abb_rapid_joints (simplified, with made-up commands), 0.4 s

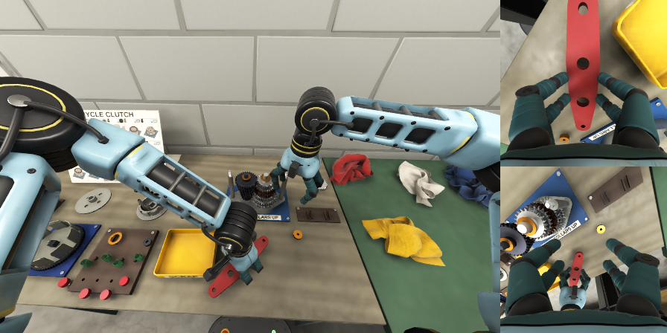R joints 107 44 -94 114 -76 92 17, 410 -130 202, 0 0 -100, -60 -80 0, 62, tips 19 -39 131, 19 39 131, -19 39 131, -19 -39 131. L joints 115 9 -123 127 -85 53 149, 278 16 46, 0 0 -100, 76 64 0, 37, tips 19 26 131, 19 -28 131, -19 -28 131, -19 26 131. Torso joints 719. Base. Head -2 45. Camera 136 -4 562, 71 -3 -70, -4 -100 0
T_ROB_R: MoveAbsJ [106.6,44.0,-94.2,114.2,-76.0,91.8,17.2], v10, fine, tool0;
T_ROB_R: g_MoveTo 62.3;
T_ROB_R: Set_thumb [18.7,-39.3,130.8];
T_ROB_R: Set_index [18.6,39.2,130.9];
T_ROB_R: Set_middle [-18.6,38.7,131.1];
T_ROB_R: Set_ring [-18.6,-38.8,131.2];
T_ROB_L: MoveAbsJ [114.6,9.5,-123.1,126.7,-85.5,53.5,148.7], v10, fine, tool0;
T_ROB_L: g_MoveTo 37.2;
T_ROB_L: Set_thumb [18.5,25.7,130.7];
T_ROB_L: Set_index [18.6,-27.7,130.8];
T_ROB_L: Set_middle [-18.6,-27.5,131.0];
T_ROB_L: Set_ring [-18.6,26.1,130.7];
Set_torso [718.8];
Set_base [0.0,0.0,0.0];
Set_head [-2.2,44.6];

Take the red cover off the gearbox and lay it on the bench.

T_ROB_R: MoveAbsJ [106.9,37.3,-95.5,105.5,-76.0,90.9,34.7], v100, fine, tool0;
T_ROB_R: g_MoveTo 62.8;
T_ROB_R: Set_thumb [18.7,-39.5,130.8];
T_ROB_R: Set_index [18.6,39.6,130.9];
T_ROB_R: Set_middle [-18.6,39.1,131.1];
T_ROB_R: Set_ring [-18.6,-39.1,131.2];
T_ROB_L: MoveAbsJ [111.3,6.6,-127.1,124.9,-90.7,50.3,151.8], v80, fine, tool0;
T_ROB_L: g_MoveTo 22.6;
T_ROB_L: Set_thumb [18.5,8.8,125.3];
T_ROB_L: Set_index [18.6,-2.6,122.4];
T_ROB_L: Set_middle [-18.6,-2.2,122.2];
T_ROB_L: Set_ring [-18.6,2.2,122.1];
Set_base [0.1,-0.1,0.0];
